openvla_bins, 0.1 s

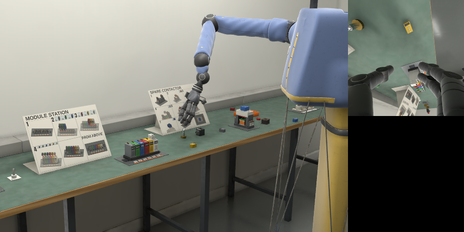R 50 19 2635, -43 90 7, 27 20 -94, 61, tips 0 -42 177, 15 41 178, -15 41 178. Base. Camera 853, 1 -97 -25

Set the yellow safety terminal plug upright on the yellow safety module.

128 128 128 128 128 128 102 128 128 128 128 128 128 128 128 128 121 118 128
